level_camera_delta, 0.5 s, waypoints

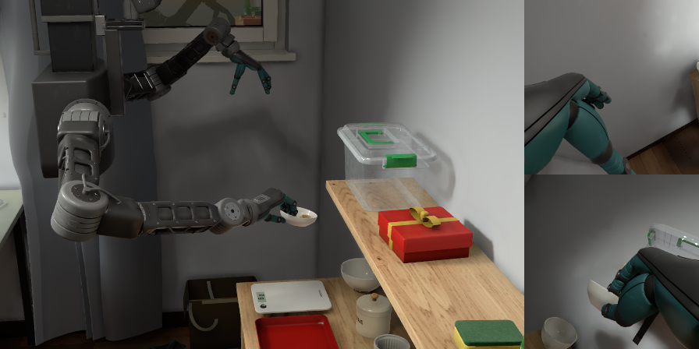R 56 700 1652, 52 71 47, 53 -70 47, 0, tips 15 39 124, 21 54 124, 4 52 124, -12 55 121. L -40 502 2258, 0 100 0, -99 0 -12, 96, tips 15 12 123, 21 -106 124, 4 -106 125, -13 -107 122. Base. Camera 1027, 0 33 94, 100 0 0

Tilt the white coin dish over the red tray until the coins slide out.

R500552500500500500500t497510496i500491496m500499499r500496498 L500552500
